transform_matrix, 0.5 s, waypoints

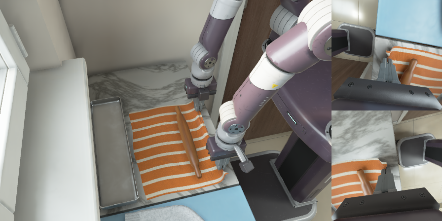R 369 -118 30, -1 0 -100, -100 1 1, 2. L 371 115 30, -1 0 -100, 100 0 -1, 2. Base. Camera 624 479 771, -15 -62 -77, -97 23 0
right matrix: -0.010 -1.000 -0.012 0.369 -1.000 0.010 0.005 -0.118 -0.005 0.012 -1.000 0.030; gripper: 0.002
left matrix: 0.000 1.000 -0.007 0.371 1.000 0.000 0.002 0.115 0.002 -0.007 -1.000 0.030; gripper: 0.002
base: 0.000 0.000 0.000

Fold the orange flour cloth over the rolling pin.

right matrix: -0.010 -1.000 -0.012 0.390 -1.000 0.010 0.004 -0.118 -0.004 0.012 -1.000 0.054
left matrix: 0.000 1.000 -0.007 0.392 1.000 0.000 0.004 0.114 0.004 -0.007 -1.000 0.053; gripper: 0.003
